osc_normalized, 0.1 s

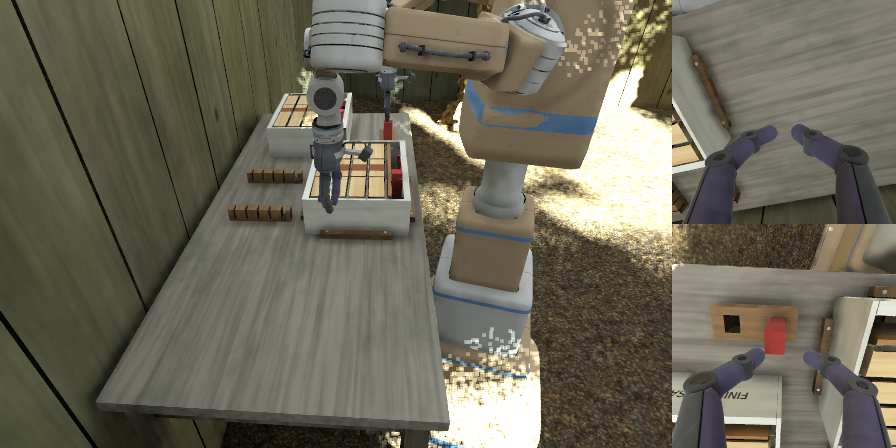R 396 -375 163, -1 0 -100, -27 96 1, 39, tips 0 -28 146, 0 28 146. L 340 306 237, 0 -1 -100, -6 100 -1, 13, tips 0 15 146, 0 -15 146. Base. Camera 50 1011 728, 30 -75 -58, -94 -34 -4

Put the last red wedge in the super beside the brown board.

[0.003, -0.010, -0.002, 0.000, 0.000, 0.000, 0.39, 0.000, 0.000, 0.000, 0.000, 0.000, 0.000, 0.000, 0.000, 0.000, 0.000, 0.000, 0.000, 0.79, 0.000, 0.000, 0.000, 0.000, 0.000, 0.000, 0.000, 0.000, 0.000]
